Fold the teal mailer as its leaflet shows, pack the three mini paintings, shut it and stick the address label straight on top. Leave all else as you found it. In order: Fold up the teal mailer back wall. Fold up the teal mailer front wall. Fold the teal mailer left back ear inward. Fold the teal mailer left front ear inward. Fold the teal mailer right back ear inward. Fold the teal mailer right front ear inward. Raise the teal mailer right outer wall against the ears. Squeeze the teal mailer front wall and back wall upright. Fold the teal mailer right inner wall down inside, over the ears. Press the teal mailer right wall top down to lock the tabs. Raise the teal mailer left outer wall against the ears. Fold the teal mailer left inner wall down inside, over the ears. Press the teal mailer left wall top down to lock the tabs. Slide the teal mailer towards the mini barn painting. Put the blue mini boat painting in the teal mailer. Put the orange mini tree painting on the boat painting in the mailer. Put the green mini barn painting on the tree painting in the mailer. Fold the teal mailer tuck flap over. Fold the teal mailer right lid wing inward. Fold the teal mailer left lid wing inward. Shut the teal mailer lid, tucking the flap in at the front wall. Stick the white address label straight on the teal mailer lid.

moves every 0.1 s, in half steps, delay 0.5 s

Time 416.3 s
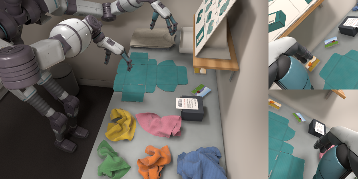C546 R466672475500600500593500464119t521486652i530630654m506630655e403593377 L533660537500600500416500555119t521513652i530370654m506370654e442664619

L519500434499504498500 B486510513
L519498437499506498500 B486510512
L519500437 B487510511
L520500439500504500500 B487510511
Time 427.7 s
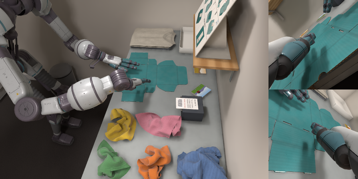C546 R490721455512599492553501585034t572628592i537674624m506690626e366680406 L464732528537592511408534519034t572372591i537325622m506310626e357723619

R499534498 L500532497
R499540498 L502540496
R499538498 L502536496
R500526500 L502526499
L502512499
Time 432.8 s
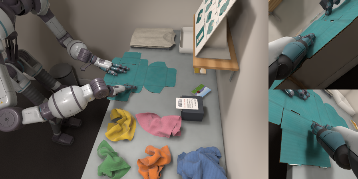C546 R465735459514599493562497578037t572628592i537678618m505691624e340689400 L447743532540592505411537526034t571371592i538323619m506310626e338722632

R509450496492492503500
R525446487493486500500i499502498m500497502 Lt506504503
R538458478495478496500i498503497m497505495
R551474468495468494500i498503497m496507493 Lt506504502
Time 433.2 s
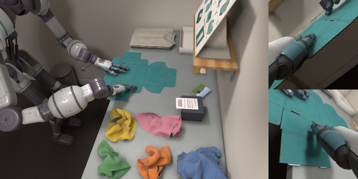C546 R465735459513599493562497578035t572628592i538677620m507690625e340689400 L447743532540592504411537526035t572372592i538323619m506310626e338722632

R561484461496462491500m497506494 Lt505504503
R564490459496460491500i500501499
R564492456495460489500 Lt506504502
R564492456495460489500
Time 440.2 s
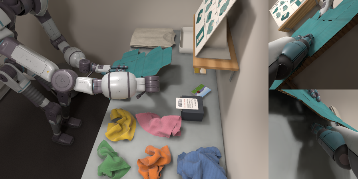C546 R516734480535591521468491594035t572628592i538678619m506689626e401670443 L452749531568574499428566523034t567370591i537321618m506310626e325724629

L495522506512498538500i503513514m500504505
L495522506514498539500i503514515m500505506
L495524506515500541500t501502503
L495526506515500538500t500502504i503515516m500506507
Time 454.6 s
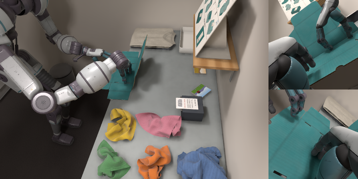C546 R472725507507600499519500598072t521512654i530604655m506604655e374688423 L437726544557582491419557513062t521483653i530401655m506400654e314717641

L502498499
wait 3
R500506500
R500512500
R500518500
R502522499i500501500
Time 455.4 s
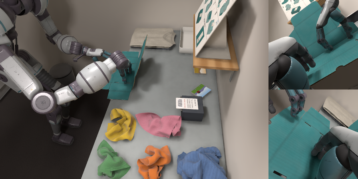C546 R472725507507600499519499598072t521512654i530604655m506604655e374688423 L438725544557582491419557513062t521483653i530401655m506400654e314717641

R502526499
R500528497t500501500 L503502500
R500530497i500502500
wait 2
L516504498
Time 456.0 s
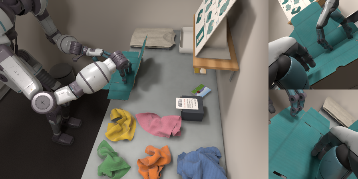C546 R472725507507600500519499598073t521511653i530603655m506604655e374688423 L437725544557582491419557513062t521483653i530401655m506400654e314717641

R500532497 L528508495
Rt501501500 L546512492
L556510489e547514483
Ri500502501 L553494491e551510488
L540472494500498503500e547506493
Rt501502500 L526448496e546502496
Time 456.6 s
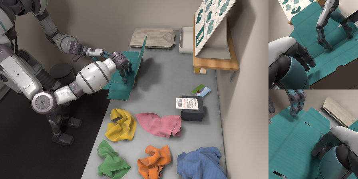C546 R472725507507600499519499598073t521511653i530604654m506604655e374688423 L438726544557582491419557513062t521483653i530401655m506400654e314717641

L528434495500500503500
L541436492501500504500t502494500
L557442491502500506500t502493500
Ri502502501 L572464487501500509500t502492500
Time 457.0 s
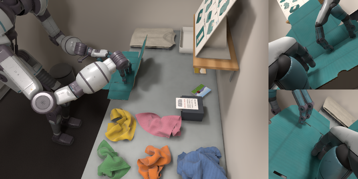C546 R472725507507600499519499598073t521511653i530604654m506604655e374688423 L447727542557582491419557513062t521483653i530401655m506400654e322720638

L579482487501500509500t502490500e590498475
L575498488501500512500t502489500e580496477
Ri502502500 L562510490501500512500t502488500e563496482
L541510492t502487500
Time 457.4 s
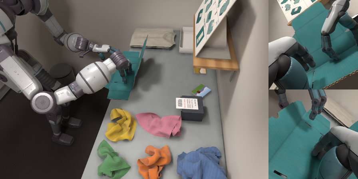C546 R472725507507600500519499598073t521511653i529604655m506604655e374688423 L452716541555583492418556513067t520488653i530401655m506400654e333720637

Rt500502501 L524508495501500504500t502487499
L512506499
Rt500501501
Lt501493500
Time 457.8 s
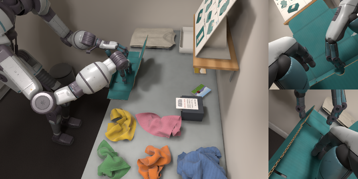C546 R473725507507600500519498598072t522512653i529604655m506604655e374688423 L465711539550586493415550513068t521489653i530401655m506400654e349720632

L504506499t501494500
L494502502499500496500t500495500
L476498505498500494500t500496500
L447496509499500491500t500498500
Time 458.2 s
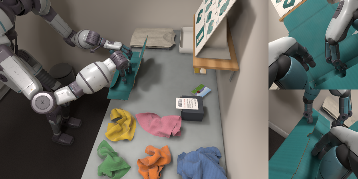C546 R473725507507600499520499598072t522512653i530605654m506604655e374688423 L469712539546589493412546514060t522481653i530401655m506400654e355720630

L422496514499498491500t500501500e422502529
R497532500 L412496519500498497500t499503500
L419494521502500506500t499504500
L444490518502500513500t499505500
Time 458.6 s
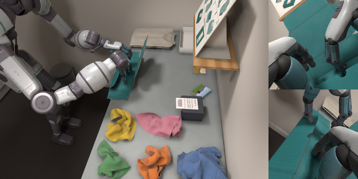C546 R473725507507600499520499598072t522512654i530604654m506604655e374688423 L469712539546588493413547514058t522479653i530401655m506400654e354720631

Rt500501500 L466490515503500515500
L487492507t500503500
L497500502501500504500
hold
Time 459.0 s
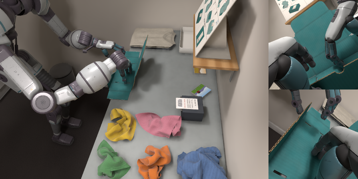C546 R473725507507600499520499598072t522512654i530604654m506604655e374688423 L455710541550586492415551513057t522478653i530401655m506400654e342720635

L503502500
Rt499500500
Rt499500499
hold
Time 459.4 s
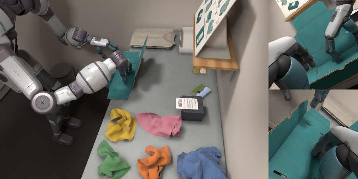C546 R473725507507600499520499598072t522512654i530604654m506604655e374688423 L446708544544590494411544514061t521482653i530401655m506400654e339719638

Ri502502501 L507504500
Rt499501500
hold
hold
L503502510500500507500t500498500i500502500m500501500
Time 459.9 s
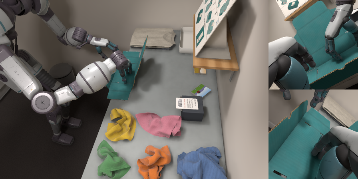C546 R473725507507600499520499598072t522511653i530604654m506604655e374688423 L446708544543590493411544514062t521483653i530401655m506400654e339719638

Rt499502501 L502500520501500514500t500494500i500505500m500505500
L502494538502502523500t500491500i500508500m500508500e538482529
L501492549502502530500t500489500i500510500m500510500e548474537
L502488560502502538500t499500500i500502500m500502500
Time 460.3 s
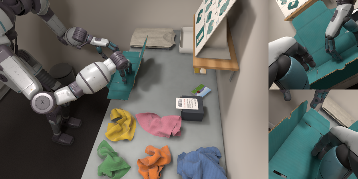C546 R473725507507600500520498598073t522511652i530604655m506604655e374689423 L446708544543590493411544514062t521483653i530401655m506400654e339719638

L500490564503502542500t500493499i500505499m500502500
L502490565502502543500t500501500i500501500
L508492563499502540500t500497500i500504500m500504500
L530494559491502531500t500498500i500503500m500504500
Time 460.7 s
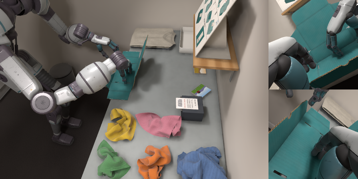C546 R473725507507600500520499598072t521512653i530604655m506604655e374689423 L446707549534594494407534515049t522477653i530407655m506406654e342718640

Ri502503500 L555500552482502523500t500497500i500503500m500504500
L582506545472500515500t501488498i500507499m500503499
L598512540464498509500t500501500i500500501m500500501
L607516539461498504500t500498500i500501500m500501500
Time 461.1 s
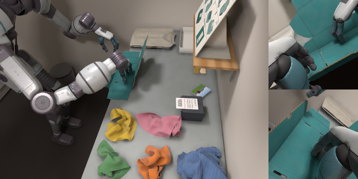C546 R473725507507600500520499598072t521512653i530604655m506604655e374688423 L444705562507600494402508516041t521472653i530412654m506410654e352712648

L607518536460498502500t499504501i500497501m500500501
L608518531460498502500m500501500
L610520522461496501500
L611526507463494500500t500501500
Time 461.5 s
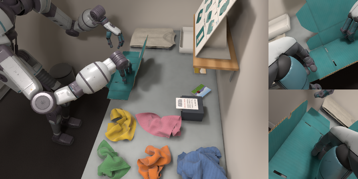C546 R473725507507600500520499598072t521512653i530604655m506604655e374688423 L454705571492598480402496518029t522466652i529417654m506414654e357709651

L612532491464494499500
L612536478467494499500
L612536471469492498500e556514423
L605538464472492498500e555512419
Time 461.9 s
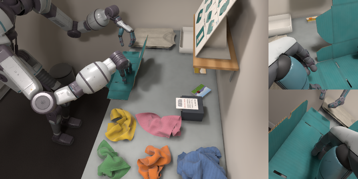C546 R473725507507600499520499598072t521512653i530604655m506604655e374688423 L475707577490588454402498518033t521469653i530415655m506414655e359710648

Rt498501500 L592538456474494499500
L565536443482494498500
L539534430487496499500
L514528433494496499500
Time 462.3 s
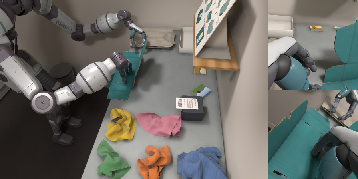C546 R473725507507600499520499598072t521512653i530604655m506604655e374688423 L496711575491575434401502515034t521469653i530415655m506414655e369712638

L503518449
L499512474
L500508490
Ri502502500
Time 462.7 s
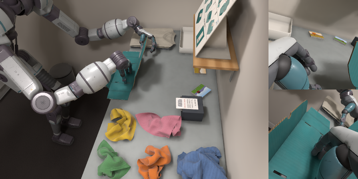C546 R473725507507600499520499598072t522512653i530604655m506604655e374688423 L512717566494563422401505511034t521469653i530415655m506414655e380713624

hold
hold
hold
Ri502502501
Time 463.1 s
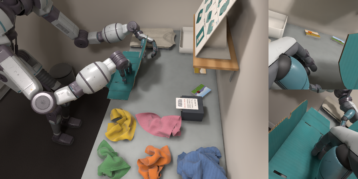C546 R473725507507600499520499598072t521512653i530604654m506604655e374688423 L513719557495561421401505510034t521469653i530415655m506414655e380715617

hold
L503506500
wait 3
L492504499
L478504496
L455504496
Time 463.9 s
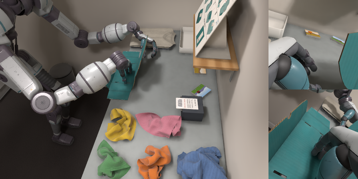C546 R473725507507600500520499598072t521512653i530604655m506604655e374688423 L513720557496561421401505510034t521469653i530415655m506414655e379715617

L441502493497502500500
L434504484494502502500
L436506470488500504500t500499501i500503500m500502500
L451508449484500504500t500496500i500507499m500505500
L466510436481500504500t500496500m500505500
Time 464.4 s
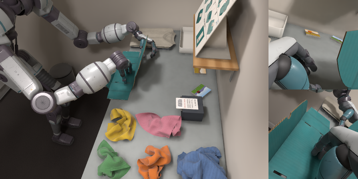C546 R473725507507600500520499598072t521512653i530604655m506604655e374688423 L510720557496562421401505510034t521469653i530415655m506414655e377716618

L482510424478502504500t501496500i500505500m500505500
L491508425479502505500t501497500m500504500
L497506441484500504500t502496499i500502499m500501499
L499506461490500503500e494506482
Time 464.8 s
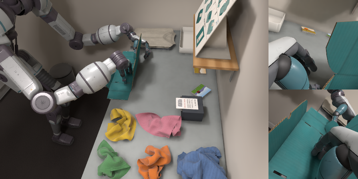C546 R473725507507600500520499598072t521512653i530604655m506604655e374688423 L498719554495559419401505510033t521468653i529415655m506415654e366720618

Lt501494499i500504499m500502499e496502498
Lt500495499i500504500m500503500
Lt500495499
L503504498t500495499i500504499m500502500
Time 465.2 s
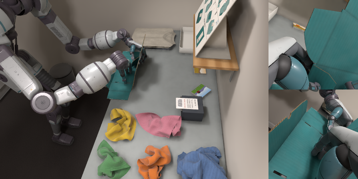C546 R473725507507600500520499598072t521512653i530604655m506604655e374688423 L492720540493547412401504510021t520463653i529422655m506421655e361724610

Lt500495499i500504499m500502500
L503504500t500499500i500502500m500501500
L504504505t499501500i501500500e499498516
L502502513503500500500t499502501e501494532
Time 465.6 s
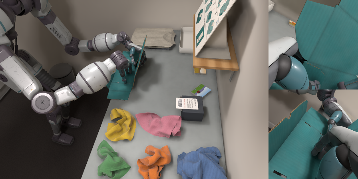C546 R473725507507600500520499598072t521512653i530604655m506604655e374689423 L492720535493542410401504510014t522459652i529425654m506423653e360725607

L502500538510500497500e501490549
L502496565518500497500i500501500
L497492588522500496500t500499499
L486488601520500498500i500501500
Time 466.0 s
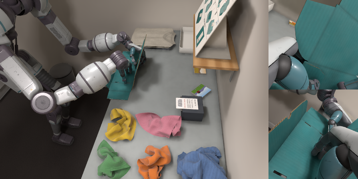C546 R473725507507600500520499598072t521512653i530604655m506604655e374688423 L492720535493542410401504510010t522457652i529427654m506425654e360725607

L466486601509500499500i500501499m500499500
L447484590496500501500t500504500i500496500m500496500
L427488580485500503500t500509501i500491500m500492500
L415490571479500505500m500492501e405506529
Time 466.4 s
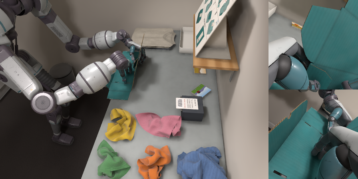C546 R473725507507600500520499598072t521512653i530604655m506604655e374689423 L491720542493548413401504510014t521460653i530425654m506425654e361723616

L406496561479502505500e395506519
L399500548484502504500t500503501e392504514
Ri501503500 L392502538i499499500
L388508526
